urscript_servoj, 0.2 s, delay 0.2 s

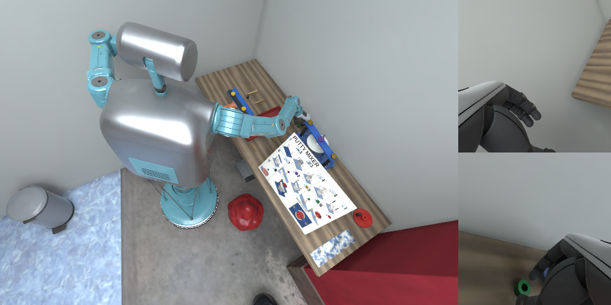R joints 39 41 -24 43 8 -68 83, 471 -634 25, 0 -3 -100, 6 -100 3, 14, tips 16 26 123, 16 66 124, 6 44 73. L joints 88 36 -86 129 50 -105 103, 423 132 277, 3 1 -100, -96 -29 -3, 46, tips 16 -16 125, 22 -77 125, 4 -77 125. Torso joints 421. Base. Camera -416 -295 1107, 46 4 -88, 23 -97 8
servoj([0.6801, 0.7189, -0.4132, 0.7590, 0.1449, -1.1847, 1.4427]) # right
rq_move(217) # right
set_thumb([0.016, 0.026, 0.123]) # right
set_index([0.016, 0.066, 0.124]) # right
set_middle([0.006, 0.044, 0.073]) # right
servoj([1.5420, 0.6295, -1.4955, 2.2579, 0.8780, -1.8315, 1.8062]) # left
rq_move(133) # left
set_thumb([0.016, -0.016, 0.125]) # left
set_index([0.022, -0.077, 0.125]) # left
set_middle([0.004, -0.077, 0.125]) # left
set_torso([0.421])
set_base([0.000, 0.000, 0.0000])

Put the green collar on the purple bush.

servoj([0.6940, 0.6978, -0.4204, 0.7007, 0.1298, -1.1419, 1.4486]) # right
rq_move(194) # right
set_thumb([0.015, 0.021, 0.125]) # right
set_index([0.015, 0.073, 0.126]) # right
set_middle([0.006, 0.043, 0.074]) # right
rq_move(132) # left
set_thumb([0.015, -0.016, 0.125]) # left
set_middle([0.004, -0.078, 0.125]) # left
set_base([0.000, 0.000, 0.0001])
